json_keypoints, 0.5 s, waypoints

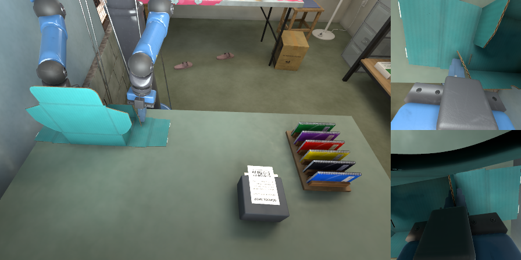R 473 -70 859, 34 2 -94, 5 -100 0, 7. L 392 176 869, 17 -14 -98, 2 -99 14, 0. Base. Camera 880 422 1455, -60 -4 -80, -8 100 1
{"right": {"points": [432.9, -72.5, 971.6, 472.8, -56.5, 858.8, 474.1, -83.4, 858.7]}, "left": {"points": [371.9, 192.7, 986.3, 392.3, 166.1, 870.6, 391.9, 185.9, 867.7]}, "base": [0.0, 0.0, 0.000]}

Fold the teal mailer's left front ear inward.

{"right": {"points": [433.2, -73.8, 961.6, 472.1, -58.3, 848.4, 473.5, -84.9, 848.4]}, "left": {"points": [406.2, 129.3, 992.9, 407.8, 94.7, 877.5, 406.8, 114.3, 873.4]}}
